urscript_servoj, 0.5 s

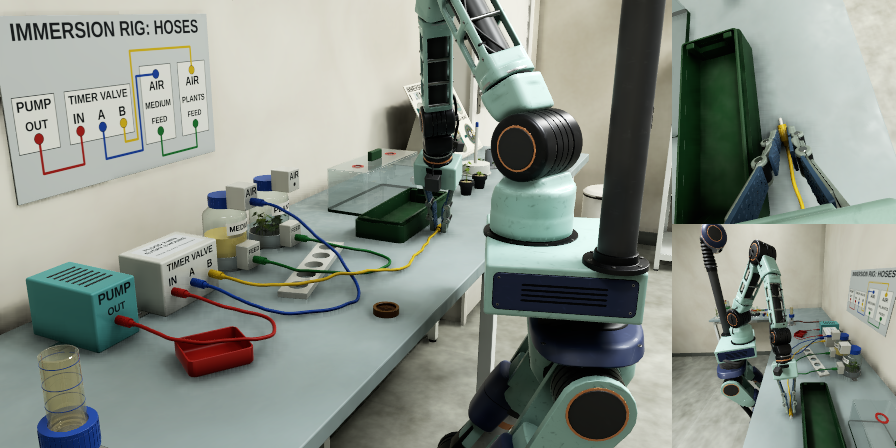R joints 38 32 -26 128 17 3 27, 205 -443 25, -1 -40 -91, -98 20 -7, 14. Torso joints 368. Base. Camera 111 1126 495, 20 -94 -29, -98 -21 -1
servoj([0.6695, 0.5633, -0.4598, 2.2258, 0.2991, 0.0482, 0.4658])
rq_move(229)
set_torso([0.368])
set_base([0.000, 0.000, 0.0000])

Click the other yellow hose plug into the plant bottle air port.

servoj([0.6246, 0.5207, -0.5100, 2.2314, 0.2890, 0.0903, 0.4656])
rq_move(255)
set_base([0.000, 0.000, 0.0001])
